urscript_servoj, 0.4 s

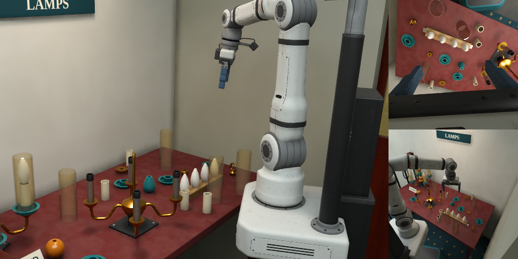R joints 57 -4 108 5 73 -59, 287 -316 452, 10 -1 -100, -2 100 -1, 110. Torso joints 517. Camera 92 1384 809, 16 -94 -30, -98 -18 4
servoj([0.9943, -0.0747, 1.8933, 0.0844, 1.2655, -1.0332])
rq_move(0)
set_torso([0.517])

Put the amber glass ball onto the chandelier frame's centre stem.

servoj([0.7516, -0.1839, 1.9876, 0.1354, 1.2052, -0.8145])
